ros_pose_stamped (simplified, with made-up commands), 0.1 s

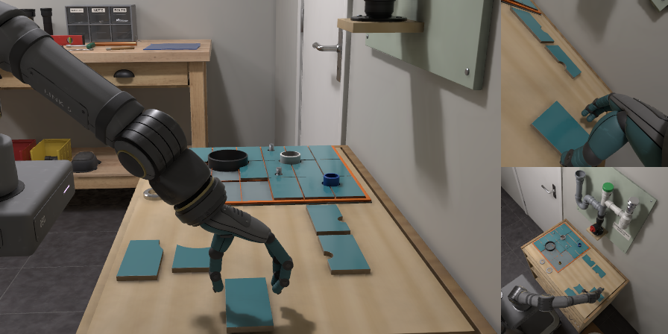R 512 -310 49, 1 0 -100, 100 1 1, 60, tips 13 3 104, 18 76 105, 3 76 105. Base. Camera 482 -928 406, 5 95 -31, 100 -6 0
pose: {position: {x: 0.5119, y: -0.3097, z: 0.0488}, orientation: {x: 0.705, y: 0.710, z: 0.003, w: 0.005}}
gripper: {position: 0.0604}
thumb: {thumb_x: 0.0127, thumb_y: 0.0028, thumb_z: 0.1041}
index: {index_x: 0.0178, index_y: 0.0757, index_z: 0.1053}
middle: {middle_x: 0.0032, middle_y: 0.0758, middle_z: 0.1052}
base: {forward: 0.0000, left: 0.0000, turn_left: 0.000}

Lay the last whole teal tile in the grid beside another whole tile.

pose: {position: {x: 0.5125, y: -0.3108, z: 0.0356}, orientation: {x: 0.705, y: 0.709, z: 0.004, w: 0.005}}
gripper: {position: 0.0600}
thumb: {thumb_x: 0.0121, thumb_y: 0.0026, thumb_z: 0.1041}
index: {index_x: 0.0178, index_y: 0.0763, index_z: 0.1052}
middle: {middle_x: 0.0033, middle_y: 0.0764, middle_z: 0.1052}
base: {forward: 0.0001, left: 0.0000, turn_left: 0.000}
